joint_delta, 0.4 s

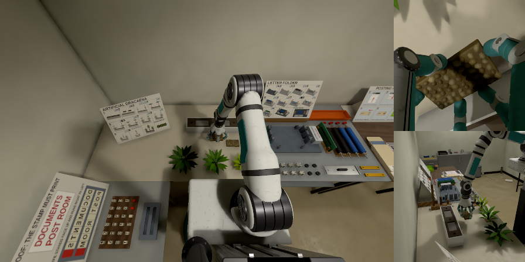R joints -4 64 94 0 22 3, 582 41 89, 0 0 -100, 100 2 0, 55, tips 0 -38 147, 55 -18 147, 20 29 146, -19 29 146, -55 -18 147. Torso joints 866. Base. Head 0 57. Camera 13 187 1048, 54 0 -84, 0 -100 0

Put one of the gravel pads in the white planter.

R460495388503617544485t500514495i482507497m494484494r506484494l518507497 B500500500
